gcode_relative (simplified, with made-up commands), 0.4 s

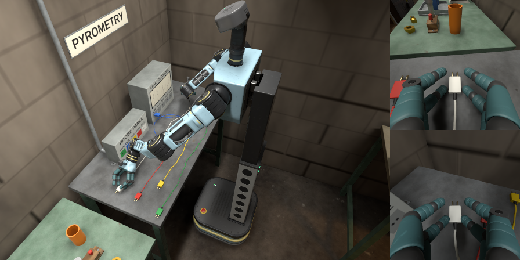R 446 -339 947, 30 -75 -59, -93 -37 0, 33, tips 19 -25 131, 19 24 131, -19 18 131, -19 -17 131. L 473 470 883, 9 81 -57, 99 -11 0, 29, tips 19 23 131, 19 -22 131, -19 -22 131, -19 22 131. Base. Camera -180 979 1988, 29 -65 -70, -92 -40 -1

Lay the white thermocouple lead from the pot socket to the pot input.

T1 G91 G1 X0.0 Y0.0 Z0.0 A0.0 B0.0 C0.0 S32.7
T2 G91 G1 X0.1 Y0.4 Z-0.9 A0.0 B0.0 C0.0 S33.5
T2 M100 (middle) 0.0 7.2 0.0
T2 M100 (ring) 0.0 -7.2 -0.8
